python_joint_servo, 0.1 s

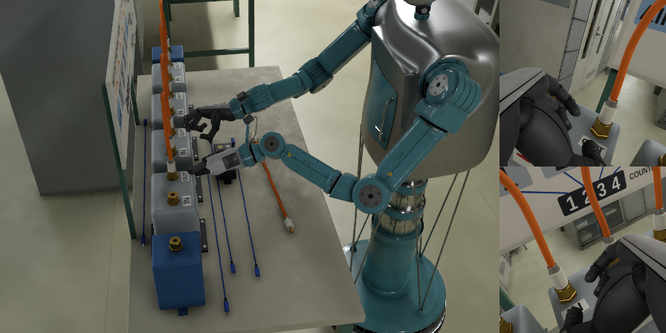R joints 43 10 -45 85 -16 -53 122, 662 -40 237, 63 62 -48, 71 -71 2, 23, tips 17 21 107, 16 74 108, 7 44 72. L joints 39 14 -39 89 -16 -51 114, 663 91 237, 65 -57 -51, -70 -70 -11, 22, tips 17 -21 106, 16 -74 108, 6 -44 72. Torso joints 339. Base. Camera 676 1297 1204, -10 -77 -63, -99 14 -1
right.servo_j([0.743, 0.171, -0.780, 1.475, -0.272, -0.932, 2.125])
right.gripper.move(0.023)
right.move_thumb(0.017, 0.021, 0.107)
right.move_index(0.016, 0.074, 0.108)
right.move_middle(0.007, 0.044, 0.072)
left.servo_j([0.676, 0.249, -0.687, 1.546, -0.271, -0.887, 1.992])
left.gripper.move(0.022)
left.move_thumb(0.017, -0.021, 0.106)
left.move_index(0.016, -0.074, 0.108)
left.move_middle(0.006, -0.044, 0.072)
torso.move(0.339)
base.move(0.000, 0.000, 0.000)

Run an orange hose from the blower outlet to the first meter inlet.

right.servo_j([0.705, 0.192, -0.783, 1.554, -0.283, -0.972, 2.126])
right.gripper.move(0.022)
right.move_thumb(0.017, 0.020, 0.108)
right.move_index(0.017, 0.073, 0.108)
right.move_middle(0.007, 0.043, 0.073)
left.servo_j([0.636, 0.269, -0.687, 1.621, -0.281, -0.921, 1.993])
left.move_thumb(0.017, -0.021, 0.107)
left.move_index(0.016, -0.073, 0.108)
left.move_middle(0.006, -0.043, 0.073)
